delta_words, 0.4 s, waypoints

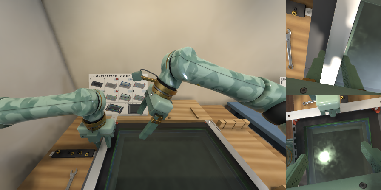R -3 241 237, -47 88 -6, -11 0 99, 100. L -159 366 234, 0 100 0, 100 0 1, 31. Base. Head 0 30. Camera 535, 0 50 87, 100 0 0

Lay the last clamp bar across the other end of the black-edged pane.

R right 0 L down 12 tipaway 0 close 31 B500500500
